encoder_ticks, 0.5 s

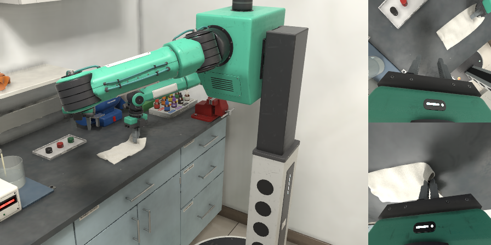R joints 49 14 -79 76 53 -77 68, 563 -1 25, 1 7 -100, -12 -99 -7, 5. L joints 69 65 -88 106 80 -55 -11, 573 314 205, 22 -29 -93, -79 -62 0, 45. Torso joints 800. Base. Camera -520 1298 832, 49 -78 -39, -85 -53 1
2607,2206,1153,2914,2649,1169,2822,5,2835,2783,1046,3256,2963,1419,1928,45,800,0,0,2048

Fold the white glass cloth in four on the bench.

2638,2187,1160,2939,2657,1093,2853,7,2820,2804,1061,3238,3031,1454,1810,45,800,0,0,2048
